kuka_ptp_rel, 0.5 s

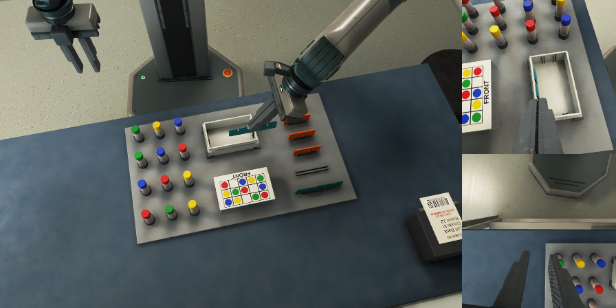R joints 109 38 -81 120 -66 100 -94, 463 -148 1054, 0 0 -100, 0 100 0, 28. L joints 113 59 -117 111 118 -56 -41, 570 239 918, 7 -49 -87, -99 -14 0, 1. Torso joints 604. Base. Camera 1053 152 1791, -42 2 -91, 6 100 0

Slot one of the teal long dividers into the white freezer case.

R: PTP_REL {A1 -0.03, A2 -0.01, A3 -0.02, A4 0.05, A5 -0.04, A6 -0.04, A7 0.04}
L: PTP_REL {A1 -1.23, A2 -2.85, A3 -2.22, A4 5.63, A5 -6.16, A6 6.35, A7 8.41}
L: GRIP(0.0)
